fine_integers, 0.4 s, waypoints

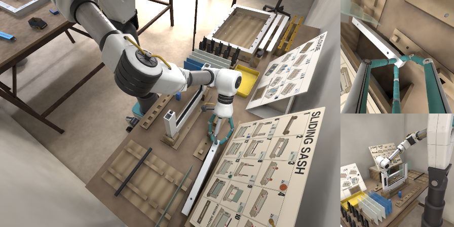R 614 -218 860, 19 -51 -84, 2 86 -51, 17, tips 0 -8 196, 17 7 198, -17 6 198. Base. Camera 610 -532 1590, -31 40 -86, 86 51 -7
61436,-21775,85996,-437,28443,-7854,1651,0,-845,19632,1657,683,19845,-1659,588,19800,0,0,0

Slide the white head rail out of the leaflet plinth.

61523,-22397,85808,-394,28462,-7836,115,0,-744,19530,-1245,483,18741,946,-319,18789,-15,-13,0
